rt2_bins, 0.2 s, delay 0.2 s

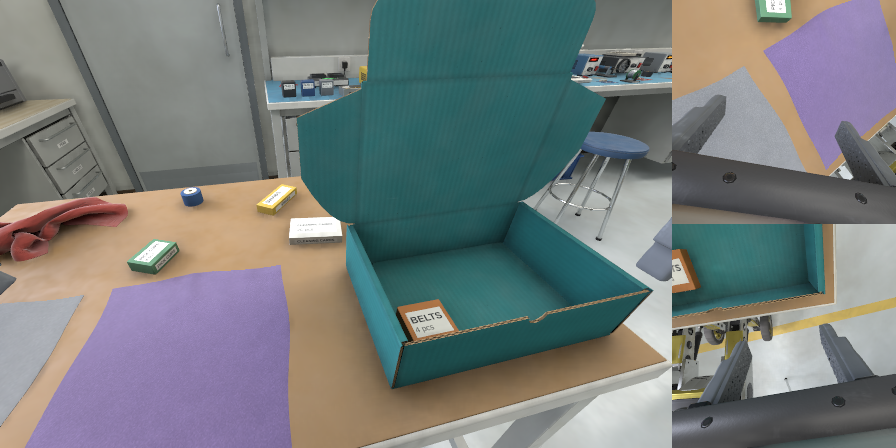R 260 -338 169, 0 1 -100, 14 -99 -1, 69. L 397 322 110, 9 -45 -89, -62 -73 31, 110. Base. Head -9 36. Camera 127 -13 329, 80 -12 -58, -15 -99 0

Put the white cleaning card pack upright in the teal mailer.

0 128 128 128 128 128 128 96 131 130 133 140 125 118 0 128 128 128 128 128
